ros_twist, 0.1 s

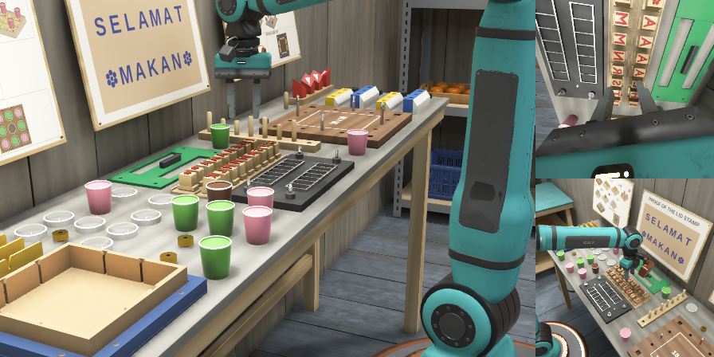R 556 -148 127, 0 0 -100, 96 28 0, 39. Camera -34 1165 455, 36 -88 -31, -93 -38 -1

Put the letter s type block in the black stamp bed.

twist: {linear: {x: -0.007, y: -0.029, z: -0.070}, angular: {x: 0.06, y: -0.04, z: -0.70}}
gripper: {position: 0.039}
